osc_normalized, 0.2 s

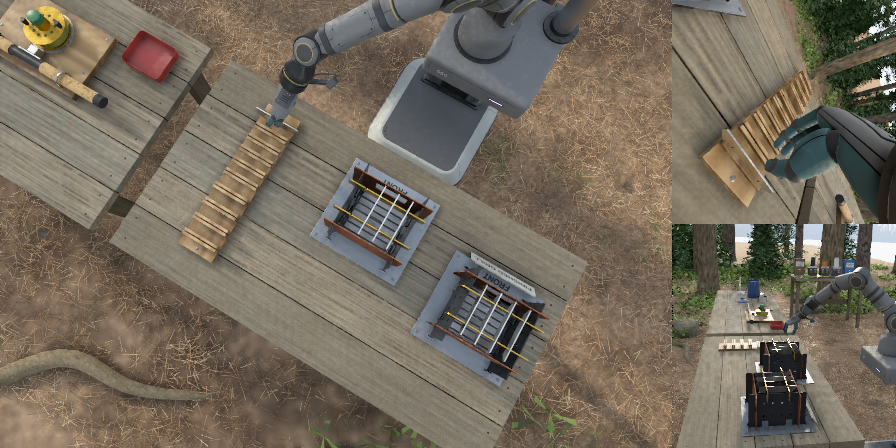R 498 -337 885, 1 -30 -95, 100 3 0, 16, tips 13 25 105, 18 53 105, 3 53 105. Base. Camera 791 -4 1919, -12 -7 -99, -51 86 0

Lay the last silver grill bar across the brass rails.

[-0.005, -0.023, -0.143, 0.002, -0.001, -0.013, 0.60, 0.000, 0.000, 0.000, 0.000, 0.000, 0.000, 0.000, 0.000, 0.000, 0.000, 0.000, 0.000]
